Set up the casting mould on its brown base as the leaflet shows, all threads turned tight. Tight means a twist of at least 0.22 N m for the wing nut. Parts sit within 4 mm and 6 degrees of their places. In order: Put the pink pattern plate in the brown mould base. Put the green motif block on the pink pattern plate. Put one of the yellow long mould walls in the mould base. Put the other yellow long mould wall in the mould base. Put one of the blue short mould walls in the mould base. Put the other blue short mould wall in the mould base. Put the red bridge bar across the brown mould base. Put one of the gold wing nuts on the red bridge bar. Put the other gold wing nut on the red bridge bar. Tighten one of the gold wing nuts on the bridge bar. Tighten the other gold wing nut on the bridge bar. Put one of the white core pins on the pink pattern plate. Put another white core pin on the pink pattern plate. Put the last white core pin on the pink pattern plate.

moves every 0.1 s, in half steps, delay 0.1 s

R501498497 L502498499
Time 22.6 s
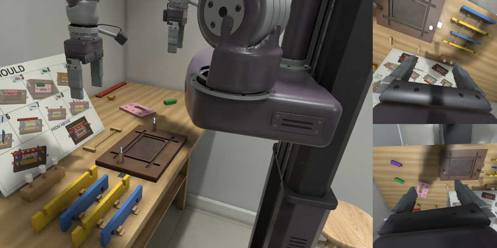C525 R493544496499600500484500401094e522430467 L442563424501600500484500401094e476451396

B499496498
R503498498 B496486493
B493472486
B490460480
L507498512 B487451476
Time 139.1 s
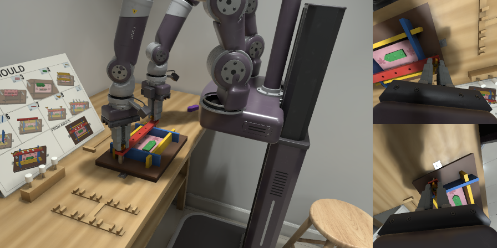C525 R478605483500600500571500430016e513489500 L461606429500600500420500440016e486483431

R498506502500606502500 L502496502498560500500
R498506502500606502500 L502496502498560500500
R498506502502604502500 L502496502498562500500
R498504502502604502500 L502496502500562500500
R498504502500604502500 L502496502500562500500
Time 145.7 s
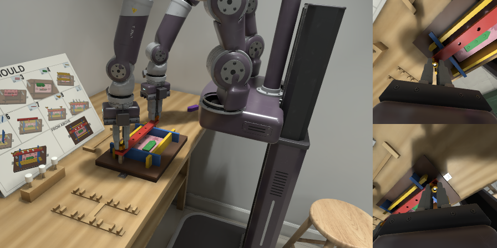C525 R478605483500600499587501550015e513489501 L461605429500600500599500514015e487482431

R500500500502608500500 L502498502498608500500
R500500500500608502500 L502498502498608500500
R500500500500608502500 L502498502500608500500
R500500500500608502500 L502498502500608500500
R500500500500610502500 L502498502498610500500
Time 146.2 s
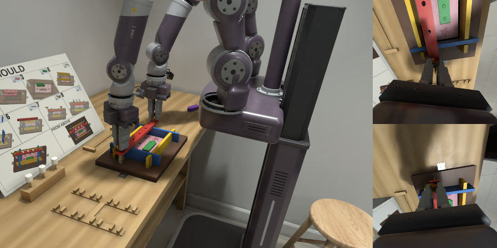C525 R478605483499600500588500452015e513489500 L461605429500600500564500423015e486482431

R500500500500610502500 L502498502498610500500
R498500502502608502500 L502498502498608500500
R498500502502608500500 L502498502498608500500
R498500502500608502500 L502498502498608500500
R498500502500608502500 L502498502498608500500
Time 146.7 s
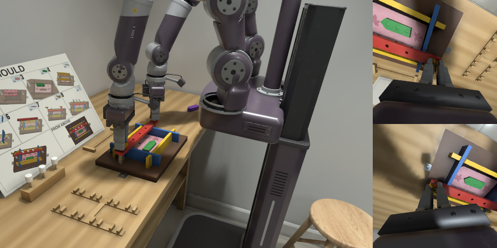C525 R478605483500600500514500401015e513489500 L461605429500600500476500403015e486482431

R498500502502610502500 L502498502498608500500
R498500502502610502500 L502498502498608500500
R498500502502608502500 L502498502498608500500
R498500502502608502500 L502498502498610500500
R499500504502610502500 L502498502498610500500
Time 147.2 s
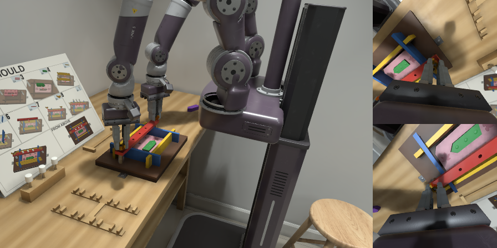C525 R478605483501600500416501446015e512489500 L461605429500600501402501481015e486482430

R501500504502610502500 L502498502498608500500
R501500504502608502500 L502498502498608502500
R501500504504608501500 L502498502498608502500
R501500504504608499500 L502498502498608502500
R501500504502608500500 L502498502498608502500
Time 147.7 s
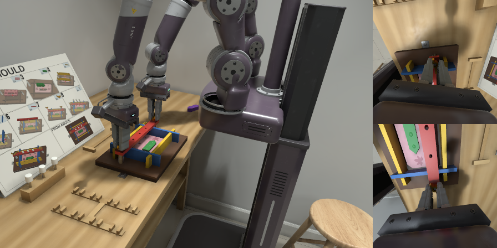C525 R478605483501600500410501544015e512489500 L461606429501600501433500574015e486482431

R501500504502602500500 L503498503498602502500
R501500504502564500500 L503498503498564500500
L503498503500522500500
hold
hold
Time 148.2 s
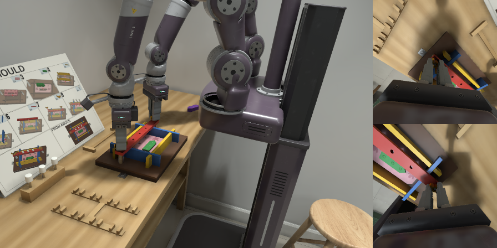C525 R478605483501600499442501581015e512489501 L461606429500600500476500597015e486482431

R502498502500500500500 L502498502500500500500
hold
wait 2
R502500502500496500532 L502498502500496500532
R503500503500486500500 L503498503500484500500
R503498503500448500500 L500498502500448500500
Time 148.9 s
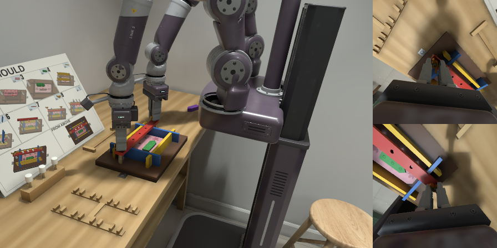C525 R478605483501600499440501580042e512489501 L461606429501600500473500596047e486482431

R502498502500410500500 L500498502500410502500
R500498500500394500500 L502498502500394502500
R502498502500390500500 L504498501500390500500
R502498502500390500500 L502498500500390500500
R502500502498390500500 L502498502500390500500
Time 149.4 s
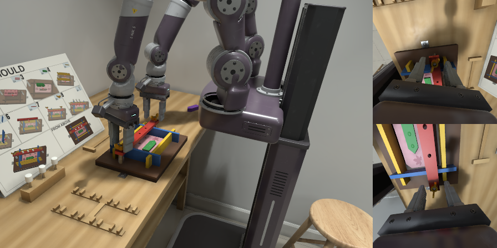C525 R478605484501600501400501505047e512489500 L461606429500600500409500541047e486482431

R502500502498390498500 L502498502502390500500
R502498502500390500500 L502498502502390500500
R502498500500390500500 L502498500500390500500
R502498502500390500500 L502498502500390500500
R502498502500390498500 L502498502500390500500
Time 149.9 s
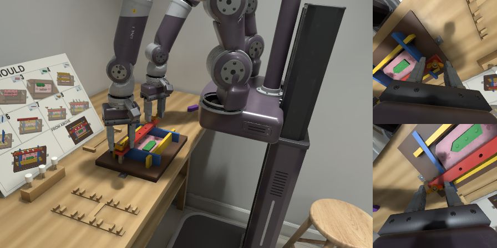C525 R478605483500600501446501416047e513489500 L461606429500600500419500442047e486482431

R502498502498392498500 L502498502500390500500
R500498502498392500500 L502498502500390502500
R500498502500390500500 L502498502500390502500
R502498502500388500500 L502498502500390500500
R502500500500390500500 L502498502502390500500
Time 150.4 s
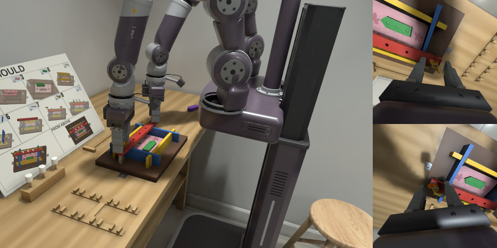C525 R478605484499600500545501411047e513489500 L461606429500600500510500400047e486482431

R502500500500390500500 L500498502502390500500
R502498502498390500500 L502498500500390500500
R502498502498390500500 L502498502500390500500
R504498501500390500500 L502496502500390502500
R504498501500390500500 L502496502500392502500
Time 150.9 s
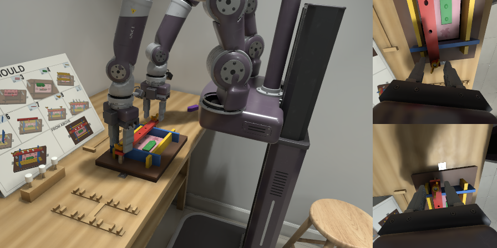C525 R478605483499600499600501494047e512489500 L461606429500600500591500458047e486482431

R502498502500390500500 L502498502500392500500
R502498502500390500500 L502498502500390500500
R502498502500390500500 L502498502500390502500
R502498502500390500500 L502498502500390502500
R502498502498390498500 L504498501502390500500
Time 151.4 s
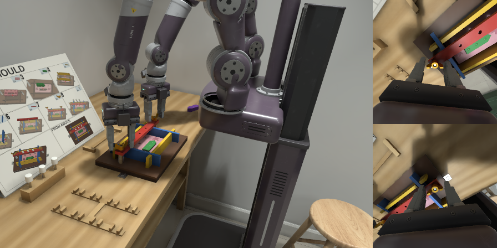C525 R478605483500600500555500583047e512489500 L461606429500600500582500557047e486482431

R502498500498392498500 L502498502502390500500
R502498502500398500500 L502498502500396500500
R502500502500430500500 L502498502500430500500
R502498502498466500460 L502498502500468500460
R502498502498490500460 L502498502500490500460
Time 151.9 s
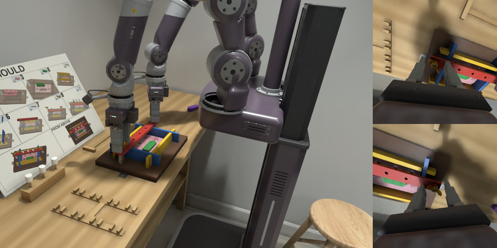C525 R478605483501600500475500597047e512489500 L461606429501600500512499599042e486483431

R502498502500504500460 L504498501500504500473
R503500503500520500485 L505498503498520500500
R503500503500538500500 L505498503498538500500
R502500502500570502500 L504498501500568500500
R502500502502596502500 L504498501500596500500
